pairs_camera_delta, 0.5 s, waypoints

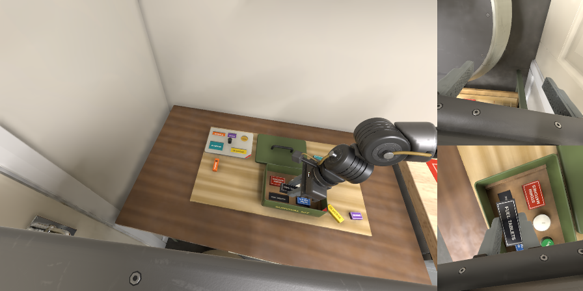R 239 139 626, -30 46 83, 29 -78 55, 27. L -270 642 886, 1 50 87, -94 -28 17, 110. Camera 1519, 0 -57 -82

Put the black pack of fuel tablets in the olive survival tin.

R: position x=-7 y=+5 z=+4 rotation rx=-0.1 ry=-3.1 rz=-4.3 grip=-3 | L: position x=+0 y=+0 z=+0
